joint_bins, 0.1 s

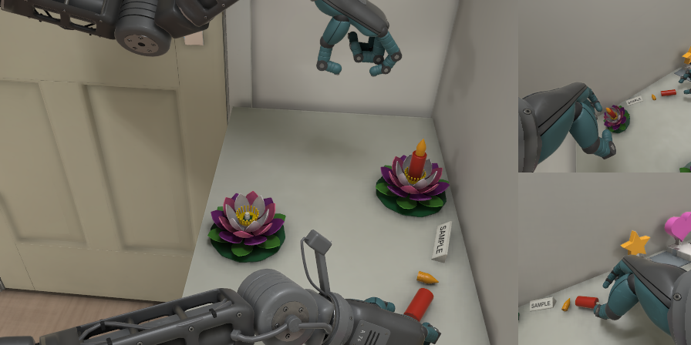R joints 59 27 -67 62 34 -28 96, 787 -135 46, 38 66 -65, 87 -50 0, 23, tips 15 20 124, 15 73 125, 6 43 74, -10 40 66. L joints 64 13 -30 76 26 -93 27, 703 146 245, 0 -6 -100, -100 -1 0, 25, tips 16 -19 107, 16 -75 107, 6 -43 74, -10 -40 66. Torso joints 287. Base. Camera 639 -572 647, -9 76 -64, 99 11 0

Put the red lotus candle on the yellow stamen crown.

128 124 128 122 127 130 128 61 128 128 128 128 128 128 128 128 128 128 128 128 128 128 128 128 128 128 128 66 128 128 128 128 128 128 128 128 128 128 128 128 128 128 128 128
